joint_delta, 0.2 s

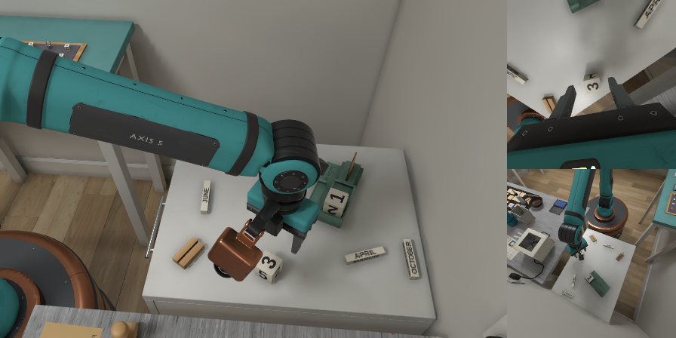R joints 11 12 103 1 65 125, 730 -133 800, 0 1 -100, 68 -73 -1, 60. Camera 587 -503 1475, 16 61 -77, 97 -25 0

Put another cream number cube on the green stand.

R515494542495464495500
